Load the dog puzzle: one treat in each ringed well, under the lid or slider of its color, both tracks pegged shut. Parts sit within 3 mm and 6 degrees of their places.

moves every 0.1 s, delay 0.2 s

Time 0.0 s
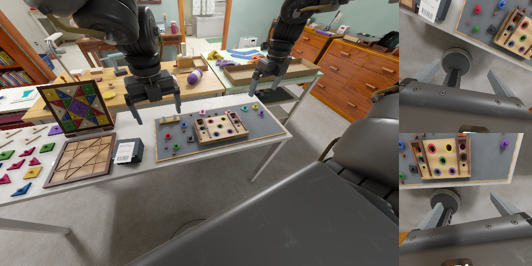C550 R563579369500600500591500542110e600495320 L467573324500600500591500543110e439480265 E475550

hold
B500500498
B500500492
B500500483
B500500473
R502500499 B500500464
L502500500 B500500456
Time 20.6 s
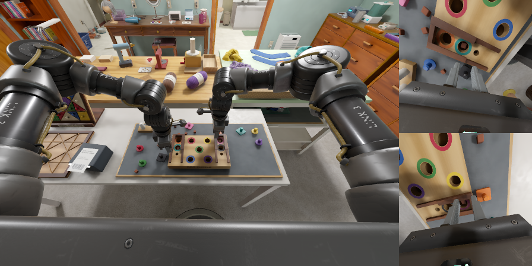C554 R518639348500600500502500600028e570546327 L460639327500600501522501402027e407543324 E501553

R476499513 L468500479500481500500
R476501513500502500500 L467501479499481500500
R477502513501502500500 L468501480499480500500
R477503513501503500500 L469502480500480500500e470500483
R477504513 L469503480500480500500
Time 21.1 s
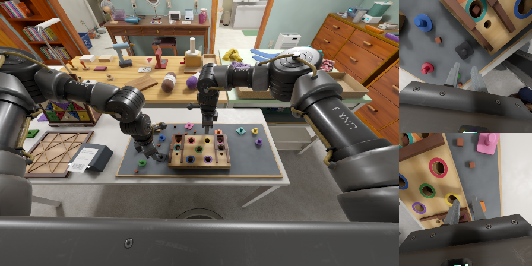C554 R506639355500600500506500600028e555547327 L445639317500600501552501415027e390544318 E501553

R477506512500502500500 L469505480500481500500
R479508512500502500500 L469507481500481500500
R481510511500502500500 L474509484500482500500
R486511509 L482509488500485500500
R492510505501501500500 L490507493500490500500
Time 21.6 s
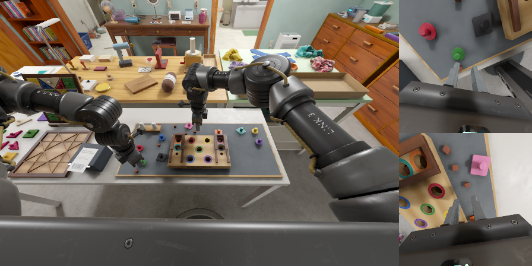C554 R495641361500600500510500600028e539551324 L429640307500600501577500437027e375545308 E501553

R497506502 L496505497
R500503501
hold
hold
hold
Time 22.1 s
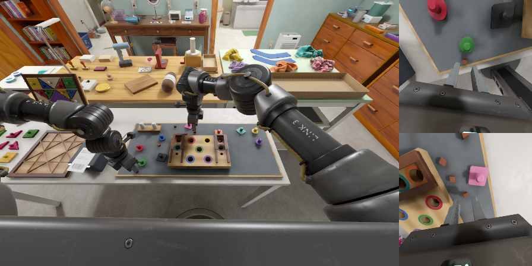C554 R491645363500600500511500599028e532555322 L424644304500600501586500449027e370548304 E501553

R500507500500495500500 L500508500499498500500
R500514500499490500500 L499516500499496500500
R500518499499491500500 L499521500
R500516500 L499518501
R500511500 L500512500
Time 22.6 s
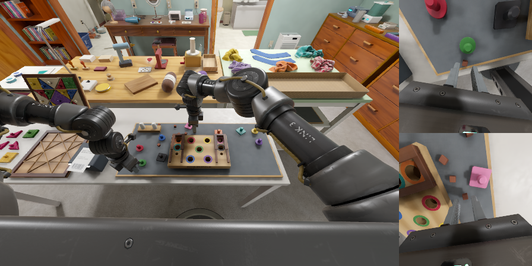C554 R491648363500600500503500600028e531557321 L424648304500600500588500452027e370550304 E501553

R501506500 L501507499
R500502500
L500501500
hold
R500500500500500500483 L500500500500499500483
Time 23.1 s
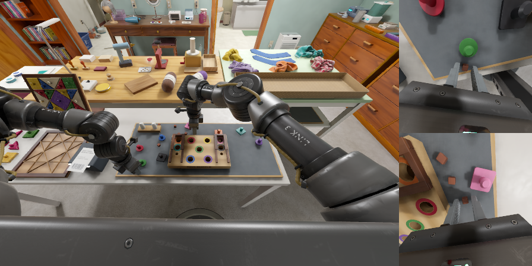C554 R491652363500600500502500600028e529560321 L424652304500600500588500452027e370555305 E501553

hold
hold
hold
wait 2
R500493500 L500493500
R501486499 L501485501500502500500e500487501
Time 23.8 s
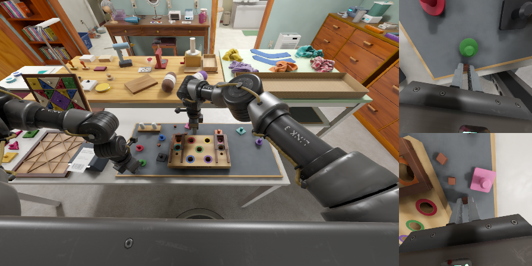C554 R491652363500600500502500600013e529560320 L424652304500600500588500453012e370555304 E501553

R505477496 L504473504500508500500e504477503
R509474492 L510466508500515500500e508471506
R515475487e534474511 L519466515500519500500e516470512
R520479483 L527472522500520500500
R523484480 L532483528500521500500
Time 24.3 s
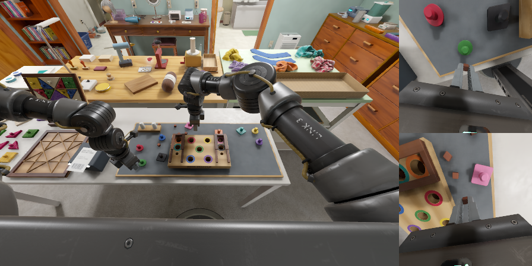C554 R493644361500600500502500600013e535554323 L426641306500600500581500442012e371547305 E501553

R524488479 L535492530500521500500
R524492478500499500500 L537498531500520500500
R524495478 L537500531500520500500
R525498477e532491501 L537500531501520500500
R526499477e531488500 L537500531501520500500
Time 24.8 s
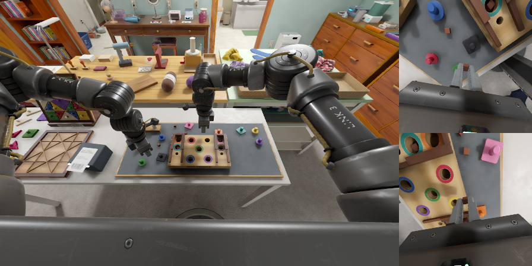C554 R504637352500600501501499600013e553545326 L442635320500600499557500418012e386540315 E501553

R526500477e529488499 L537501532501520500500
R526501478e529494499 L536502531500520500500
R525503477e527497498 L535504530500520500500
R524502478 L533504529500520500500
R521503480499499500500 L527505523501519500500
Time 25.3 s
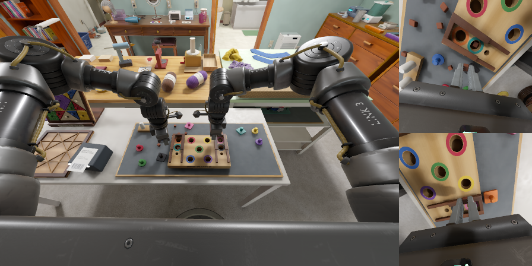C554 R516637341500600501501499600013e568542327 L460636335500600499526500403012e405541324 E501553

R517503485 L519504516501516500500
R511503490 L511504509501510500500
R505502495500500500500 L505503505500505499500
R501501498
R500501499
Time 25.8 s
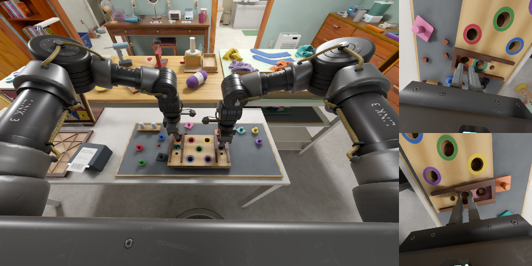C554 R525638333500600500500500600013e578541326 L470638344499600500501500400012e418541327 E501553

hold
hold
hold
R500508500 L500508500
R500515500 L499515500501500501500
R500518500 L499519499e505510502
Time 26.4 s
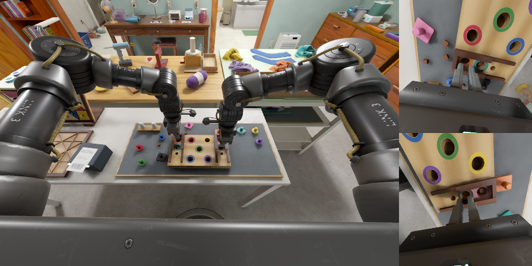C554 R525638333500600500500500600013e579542326 L470638344500600500500500400012e418542327 E501553

R500515501 L500515500
R500510500 L500510500
R500506500500500499506 L500506499500500500506
L500502500
hold
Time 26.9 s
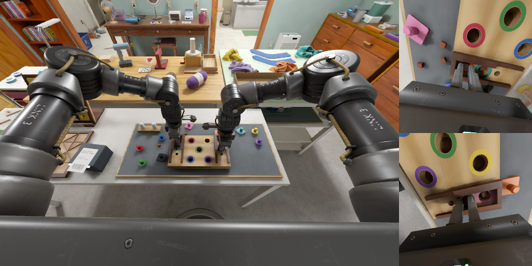C554 R525646333500600500500500600013e578548326 L470646344499600500500500400012e420547328 E501553

hold
hold
hold
R500488499 L500488500
R503478500 L498478500500499500500
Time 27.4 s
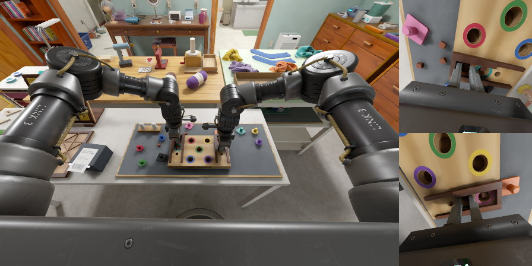C554 R525647333501600500500500600019e577548326 L470647344499600500500500400018e420547328 E501553

R516478503 L493478499500492500500
R530487505500500500514 L486487496500485500509
R541494509 L481494497500481500500
R543497510 L479497497500480500500
R543498509 L478498497500480500500
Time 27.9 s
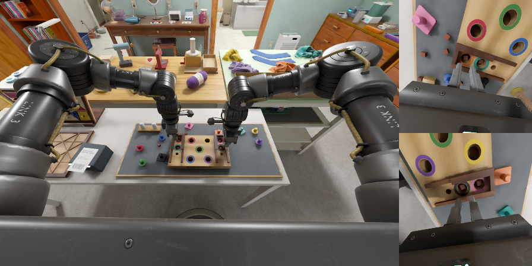C554 R532639335501600500500500600026e583543325 L467639344499600501513501401021e417543327 E501553

R543498509e535495486 L478499496500479499500e478499494
R543499509e535494485 L479499496500480499500
R543500509e532496485 L479500497499480500500
R542501509e531498485 L479501497499480500500
R543502509500500500500e528500485 L479504497500480500500
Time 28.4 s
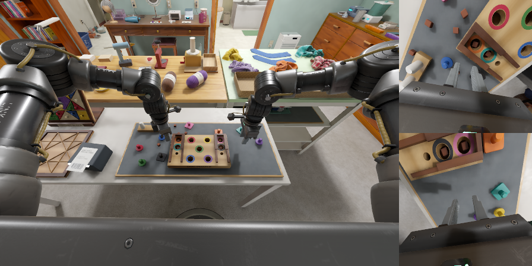C554 R553637339500600500500500600033e601540319 L456638342500600501545500411027e406542324 E501553

R543503509e528501484 L480506497500480500500
R541503508e525502485 L481508497500480500500
R534504507e519502488 L483511497500482500500
R524505505e512501492 L486513498500485500500
R514504503 L491511499500490500500
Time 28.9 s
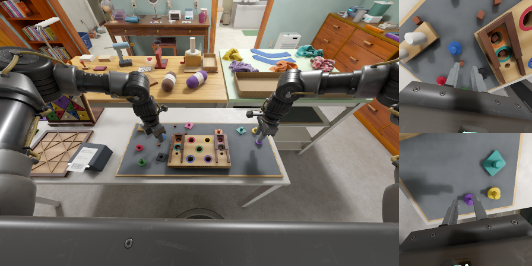C554 R574639344500600500500500600033e615540311 L447640341500600500572500431027e396544321 E501553

R506502502 L496507500500495500500
R502501501
hold
L500500500500500500500
L500500500
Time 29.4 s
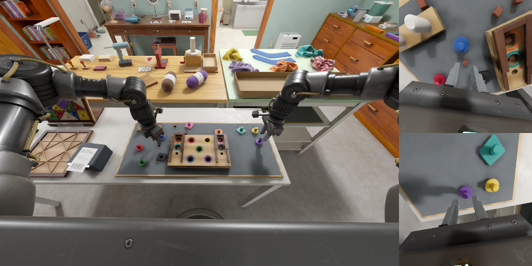C554 R579640345500600500500500600033e618541309 L444644340500600500580500440027e393548320 E501553

hold
L500503499500501500500
L499511498500503500500
L499516498500504500500
L499517499500503500500
L500513500
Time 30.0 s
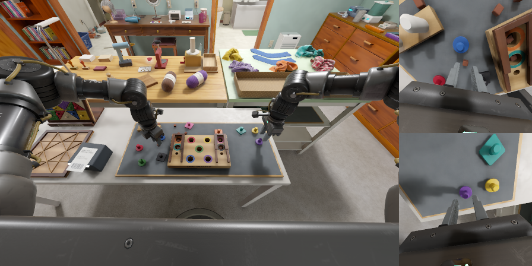C554 R579640345500600500500500600033e618541309 L443646340500600500579500438027e393549320 E501553

L500509500
hold
L500501500
hold
L500500500500500500483
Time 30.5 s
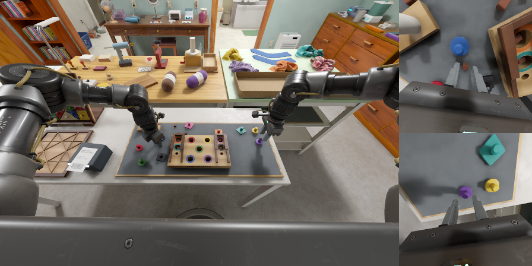C554 R579640345500600500500500600033e618541309 L443651340500600500578500437027e394553320 E501553

hold
hold
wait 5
L500494500
L501486499500501500500
L508477496500507500500
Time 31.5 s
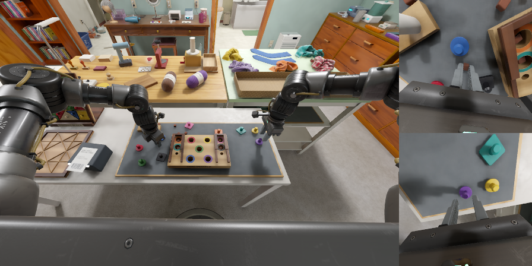C554 R579640345500600500500500600033e618541309 L443651340500600500578500437012e394553320 E501553

L516472491500514500500
L525473487500519500500
L531480483500520500500
L534487481500519500500e527487509
L536491481500519500500
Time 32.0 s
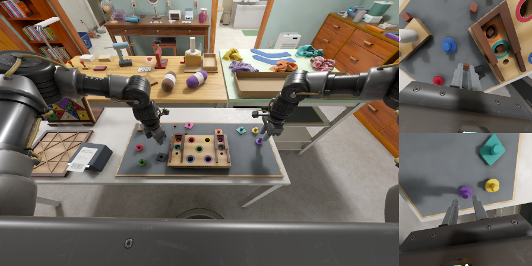C554 R579640345500600500500500600033e618541309 L450640336500600500564500424012e396546321 E501553

L536495481500519500500
L537497481499519500500
L537500480499519500500
L537501480500519500500
L537502480500519500500
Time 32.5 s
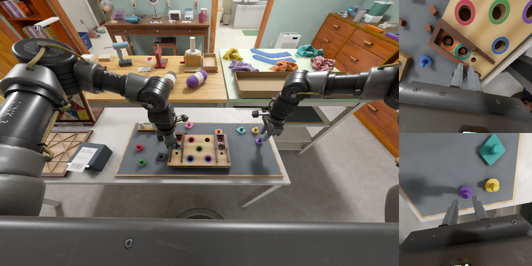C554 R579640345500600500500500600033e618540309 L468637327500600500537500407012e411542326 E501553

L536502481500519500500
L530503484500518500500
L522504488500515500500e524500502
L512503493500509499500
L506502497500504499500
